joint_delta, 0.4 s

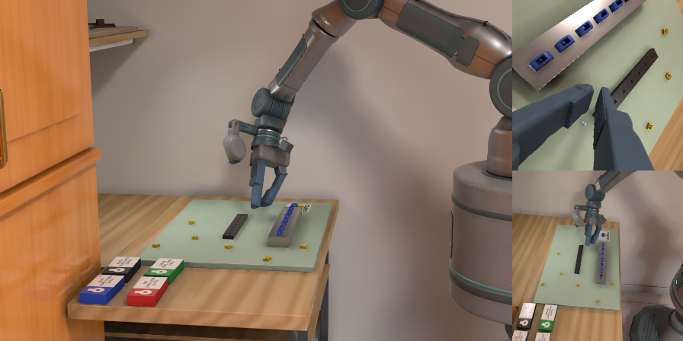R joints 11 58 82 35 58 3, 631 2 51, -11 51 -85, 63 70 34, 8. Torso joints 222. Base. Camera -243 1725 536, 44 -87 -21, -89 -45 -1

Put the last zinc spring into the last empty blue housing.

R571536546769543576501 B500500500
